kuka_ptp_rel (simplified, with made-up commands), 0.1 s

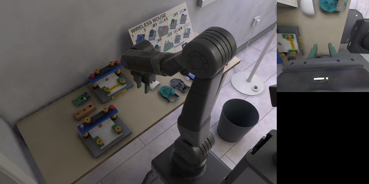R joints -6 13 105 0 62 88, 408 -25 142, 0 1 -100, -99 -15 0, 38. Torso joints 365. Base. Camera -125 396 945, 51 -38 -77, -62 -79 -2

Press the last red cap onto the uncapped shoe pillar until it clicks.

PTP_REL {A1 4.61, A2 0.57, A3 -0.33, A4 0.18, A5 -0.06, A6 -3.59}
